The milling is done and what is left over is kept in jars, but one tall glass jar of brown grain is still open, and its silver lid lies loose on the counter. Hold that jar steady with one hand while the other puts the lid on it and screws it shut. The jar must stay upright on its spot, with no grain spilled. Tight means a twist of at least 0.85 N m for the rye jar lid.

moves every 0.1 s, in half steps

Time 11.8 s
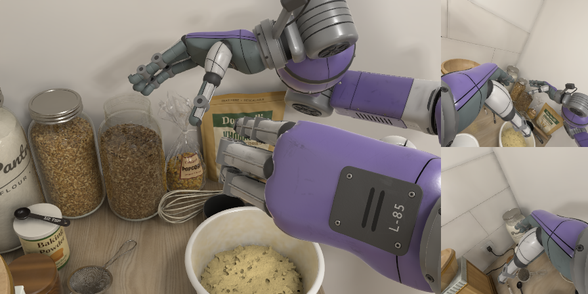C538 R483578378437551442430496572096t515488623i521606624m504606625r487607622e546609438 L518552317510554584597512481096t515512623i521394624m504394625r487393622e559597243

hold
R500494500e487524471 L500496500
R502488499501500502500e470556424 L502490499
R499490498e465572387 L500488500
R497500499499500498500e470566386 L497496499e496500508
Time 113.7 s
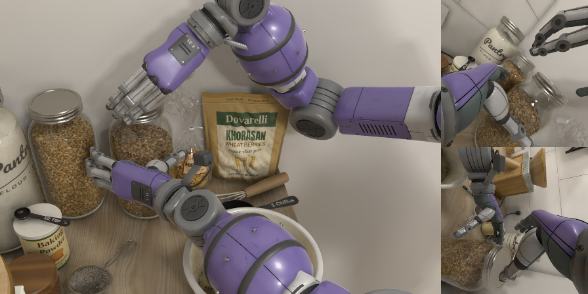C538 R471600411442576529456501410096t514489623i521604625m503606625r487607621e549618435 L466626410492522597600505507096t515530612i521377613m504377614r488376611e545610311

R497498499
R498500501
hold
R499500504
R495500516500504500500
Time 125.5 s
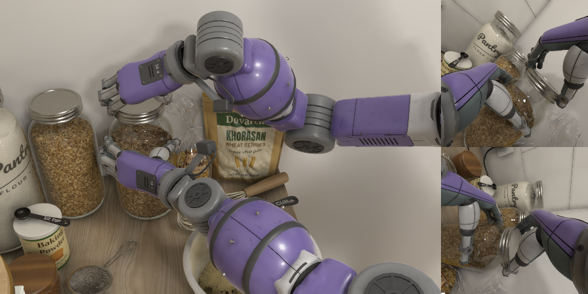C538 R467609421484576563403499477082t510500626i520597625m503598625r488593621e544622427 L467626416492522597600505507096t515512623i521391622m504391624r488395621e547609319

R492520507501542496500 Lt500493502
R494520506501538496500 Lt500491502i500503501m500502500
R494520506499534496500 Lt500490502i500504501
R494520508499530496500
R496520508501520496500 Li500502501
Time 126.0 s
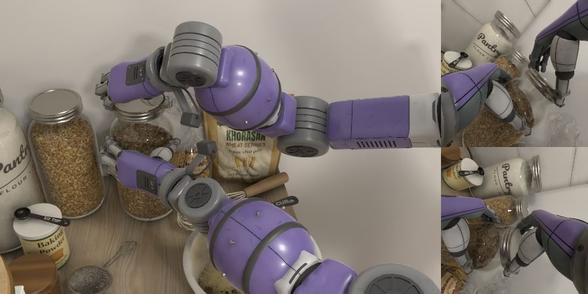C538 R467609421503576565400498506082t508500625i520597625m503599625r488593621e539618419 L468626416492522597600505507096t516511623i521393623m504392624r488395622e547609318

R496520508 Lt499490503
hold
Lr500501500
R498520507498500494500 Lt498492502i500501500
R498518507498492494500 L495506504t499497501i500501500
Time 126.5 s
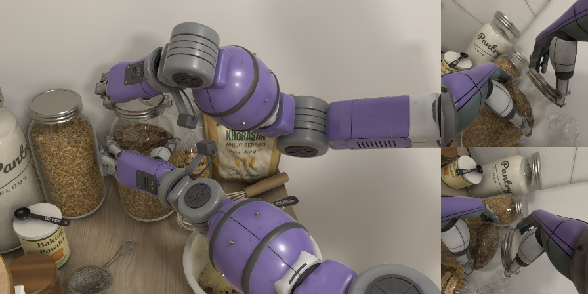C538 R467609422503576565400499507082t507501625i520597625m503599625r488593621e538618418 L468625416493522597600505507096t517512623i521393623m504392624r488396622e546609318

R500516506499484496500 L494506502t500501500i500499500m500499500r500499500
R499514504501486496500 L495506497t499501499i500498499m500498499r500498500
R497510505 L496502493t499502499i500498499m500497499r500497500
R495504504 L496500487t499501499i500497498m500497498r500497499
R497502505 L497498484t499506496i500494496m500494496r500493496
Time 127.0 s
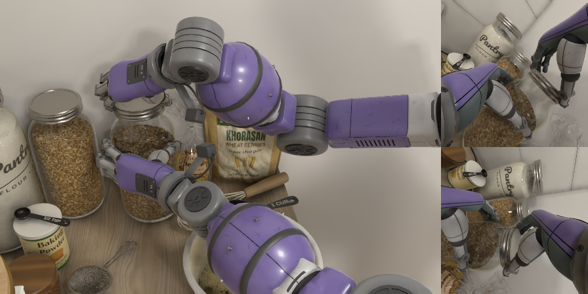C538 R467608421500575566400501499082t510500626i521597625m504599626r488593621e539618420 L467626413492522597600505507096t516515622i521390621m504389622r488392621e546610315

Lt499511494i500489492m500488492r500486491
R499504504 Lt500515491i500484489m500487491r500484489
Lt497513491i500488492m500488492
Lr500492494
Lt500504496m500497498
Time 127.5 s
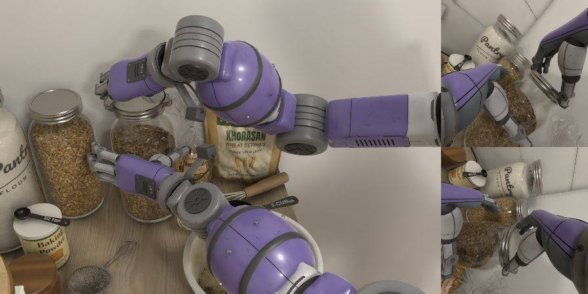C538 R467608421500576566400501499082t511500626i522597625m503598625r488593621e539617420 L467625413492522597600505507096t513532610i521373610m504373611r488374608e545610313

Rt504543497
hold
R497506505 L497504503
hold
hold
hold
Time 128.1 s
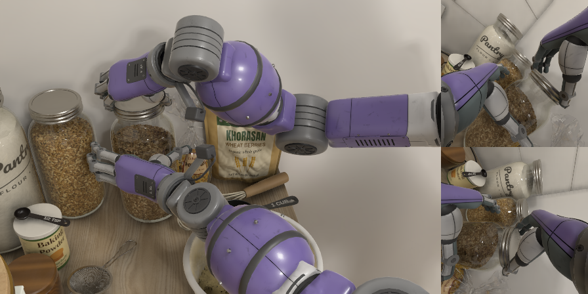C538 R467608422500575566400501499082t511500626i522597625m503598625r488593621e539617420 L467626413492522597600505507096t515533609i521373610m504373611r488372607e546610314

R499500503t502533500i498479501m502490500 L501498483
R499494503t500511501i499493501m501496500 L501496470
R499486503t500499500i500501500m500501500r500501500 L500498475
R499476503t499499500i500501500m499501500r500502500
R501468502t498499500i499502500m499503500r500503500
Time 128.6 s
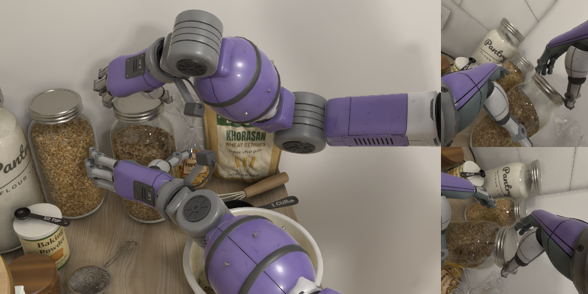C538 R467605422500575566400501499085t512498625i522599625m503598625r488594621e538616420 L467625409492522597600505507096t515533609i521373610m504373611r488372607e544610308

R500472500t499499500i500503500m500504500r500504500
R499476498t502493499i499506499m501507500r500511500
R500482500t503492498r500510500
R500488500t503493498i499503499r500507500 L501500502
Rt502495499
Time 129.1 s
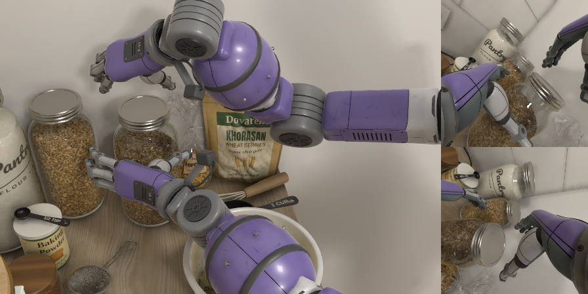C538 R467599422500576566400501499096t514491624i521605624m504606625r487606622e536612419 L467625409492522597600505507096t515533609i521373610m504373611r488372607e544611308

hold
hold
hold
hold
L499498498
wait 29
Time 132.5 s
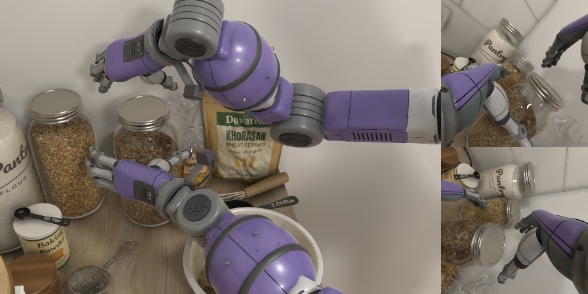C538 R467599422500576566400501499096t515488623i521606624m504606625r487607622e536612418 L467625409492522597600505507096t515533609i521373610m504373611r488372607e544610308

R506502494500482500500 L507502508t500497503i500505504m500504503r500503503
R512506490500464500500 L514504517t500497502i500503501m500501500r500505504
R515508489498456501500 L515506522t500494504i500505502m500502501
R515508489498454501500 L510506524t500497502i500502501m500503502
R515510487500452500500 L503506522i500502502m500501501
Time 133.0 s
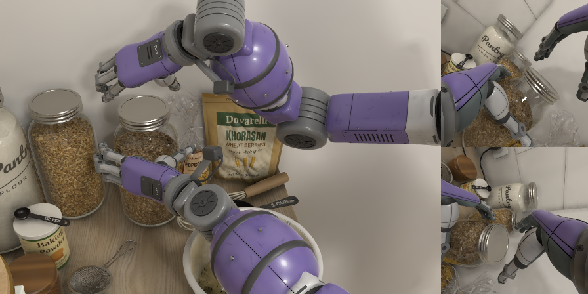C538 R469601419481576563404500471096t515488623i521606624m504606625r487607622e541617424 L470626413492523597600505507096t515528613i521378613m504376613r488377611e545612311

R513514489500454500500 L500504519t500495503i500504503m500502501
R511520494500454500500 L500502513t500502499i500499500m500501501
R510526497499454498500 Lt500501500i500499500
R506528500499458498500 Lt500496502i500502501m500502501
R503526501500466500500 Lt500501499i500501500m500499500
